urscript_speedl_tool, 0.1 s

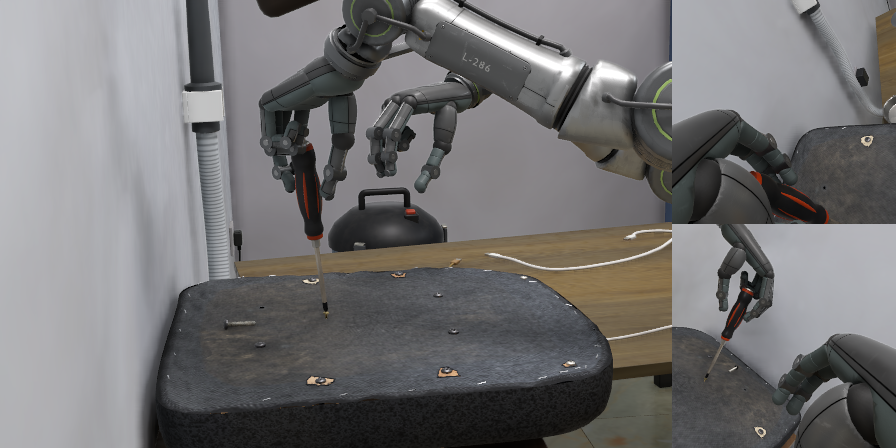R 84 298 1537, -33 87 -37, -78 -47 -42, 44, tips 18 24 148, 28 86 149, 8 86 149, -12 48 79, -26 47 71. L -40 257 1298, -10 99 2, 71 9 -69, 34, tips 18 -30 148, 28 -81 149, 8 -82 149, -12 -48 78, -26 -47 71. Camera 672, -1 23 97, 100 4 0

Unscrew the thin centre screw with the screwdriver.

speedl(in_tool([0.000, 0.000, 0.000, 0.00, 0.00, 0.00]), a=5) # right
rq_move(156) # right
set_thumb([0.000, 0.000, 0.000]) # right
set_index([0.000, 0.000, 0.000]) # right
set_middle([0.000, 0.000, 0.000]) # right
set_ring([0.000, 0.000, 0.000]) # right
set_little([0.000, 0.000, 0.000]) # right
speedl(in_tool([-0.004, -0.003, 0.001, 0.00, 0.00, 0.00]), a=5) # left
rq_move(191) # left
set_thumb([-0.001, -0.033, 0.000]) # left
set_index([0.000, 0.030, 0.000]) # left
set_middle([0.000, 0.029, 0.000]) # left
set_ring([0.000, 0.000, 0.000]) # left
set_little([0.000, 0.000, 0.000]) # left
